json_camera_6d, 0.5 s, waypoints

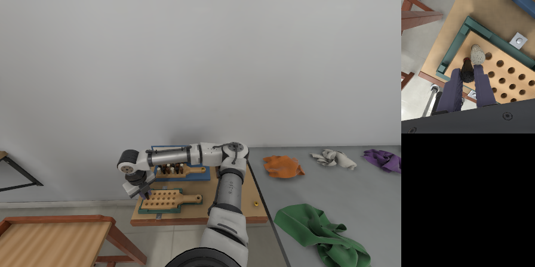R -243 273 599, 1 79 61, 69 -44 57, 17. Base. Camera 650, 0 -80 -60
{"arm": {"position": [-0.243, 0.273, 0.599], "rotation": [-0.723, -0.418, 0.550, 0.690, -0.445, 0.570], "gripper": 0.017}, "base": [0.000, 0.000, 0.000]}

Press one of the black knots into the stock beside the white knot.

{"arm": {"position": [-0.243, 0.287, 0.610], "rotation": [-0.724, -0.417, 0.550, 0.690, -0.445, 0.570], "gripper": 0.000}, "base": [0.000, 0.000, 0.000]}
